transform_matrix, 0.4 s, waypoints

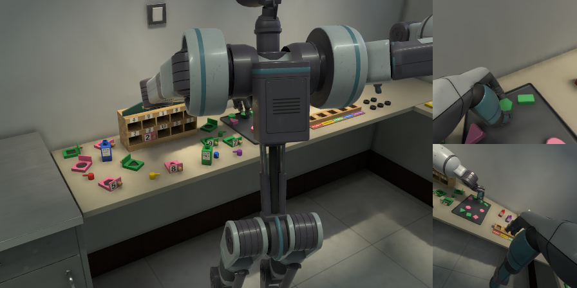R 386 -513 326, -1 0 -100, 97 23 -1, 119, tips 21 -14 152, 30 130 154, 6 130 155. L 792 -136 30, 10 -29 -95, -94 -33 0, 17, tips 21 -32 153, 23 -84 155, 9 -53 89. Camera -1004 349 897, 85 -16 -49, -18 -98 2
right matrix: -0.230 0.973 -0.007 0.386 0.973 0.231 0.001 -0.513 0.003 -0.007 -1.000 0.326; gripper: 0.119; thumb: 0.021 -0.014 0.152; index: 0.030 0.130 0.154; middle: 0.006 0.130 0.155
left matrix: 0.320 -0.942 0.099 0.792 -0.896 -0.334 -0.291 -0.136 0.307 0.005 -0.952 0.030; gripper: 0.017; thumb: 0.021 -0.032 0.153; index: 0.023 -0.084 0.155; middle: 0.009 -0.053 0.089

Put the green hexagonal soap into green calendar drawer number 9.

right matrix: -0.225 0.974 -0.009 0.387 0.974 0.225 0.000 -0.512 0.002 -0.009 -1.000 0.326
left matrix: 0.319 -0.942 0.098 0.791 -0.897 -0.334 -0.291 -0.136 0.307 0.005 -0.952 0.032; gripper: 0.002; thumb: 0.023 -0.049 0.149; index: 0.026 -0.067 0.151; middle: 0.009 -0.054 0.083
